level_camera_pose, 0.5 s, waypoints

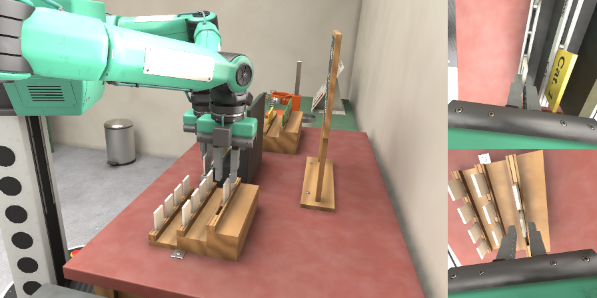R 9 299 645, 0 100 0, 96 0 -27, 20. L -40 347 873, 2 100 9, 97 0 -26, 4. Base. Camera 1223, 1 35 94, 100 -2 0
R502575411500600500596500473020 L490587468502600509597500474004 B500500500

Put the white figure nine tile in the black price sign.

R502580411500600500596500473020 L490589468502600509597501474000
